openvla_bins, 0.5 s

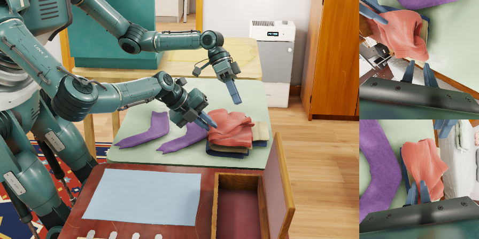R 92 20 1394, 70 55 46, 71 -62 -33, 8. L 180 -61 1487, 37 92 -13, 27 3 96, 24. Base. Camera 1414, 0 -90 -43

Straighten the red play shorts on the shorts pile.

128 128 128 128 128 128 10 135 142 144 88 97 116 92 128 128 128
